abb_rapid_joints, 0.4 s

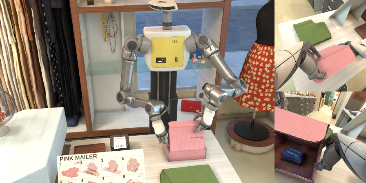R joints 4 13 -40 110 -1 -66 53, 512 -42 92, -1 34 -94, 100 -1 -1, 36, tips 13 15 134, 16 88 136, 6 47 80, -11 43 72. L joints 26 38 -34 118 60 -87 67, 510 120 210, -52 -45 -72, -83 10 54, 38, tips 13 -14 134, 17 -89 135, 7 -47 81, -11 -44 71. Torso joints 920. Base. Camera 1850 -230 1118, -89 1 -45, 2 100 -3
T_ROB_R: MoveAbsJ [4.5,12.8,-39.9,109.7,-1.4,-66.2,53.1], vmax, fine, tool0;
T_ROB_R: g_MoveTo 36.2;
T_ROB_R: Set_thumb [12.8,15.2,133.9];
T_ROB_R: Set_index [16.1,88.2,135.5];
T_ROB_R: Set_middle [6.5,47.0,79.9];
T_ROB_R: Set_ring [-10.6,43.0,71.5];
T_ROB_L: MoveAbsJ [26.3,38.0,-33.8,117.6,60.1,-87.1,66.8], vmax, fine, tool0;
T_ROB_L: g_MoveTo 38.1;
T_ROB_L: Set_thumb [12.6,-13.8,133.5];
T_ROB_L: Set_index [16.7,-89.1,135.2];
T_ROB_L: Set_middle [6.7,-47.1,80.6];
T_ROB_L: Set_ring [-10.7,-43.7,71.2];
Set_torso [920.1];
Set_base [0.0,0.0,0.0];

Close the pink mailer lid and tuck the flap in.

T_ROB_R: MoveAbsJ [4.2,12.6,-40.1,107.9,-1.3,-65.2,53.1], vmax, fine, tool0;
T_ROB_R: g_MoveTo 21.4;
T_ROB_R: Set_thumb [13.8,19.9,134.1];
T_ROB_R: Set_index [15.5,83.8,135.3];
T_ROB_R: Set_middle [6.5,47.1,79.4];
T_ROB_R: Set_ring [-10.6,43.0,71.6];
T_ROB_L: MoveAbsJ [23.0,38.8,-41.9,126.5,40.4,-86.0,66.9], vmax, fine, tool0;
T_ROB_L: g_MoveTo 36.7;
T_ROB_L: Set_thumb [12.6,-14.3,133.5];
T_ROB_L: Set_index [15.3,-86.5,136.2];
T_ROB_L: Set_middle [6.7,-47.0,80.9];
T_ROB_L: Set_ring [-10.7,-43.1,71.4];
Set_torso [919.0];
Set_base [-0.1,0.0,0.0];
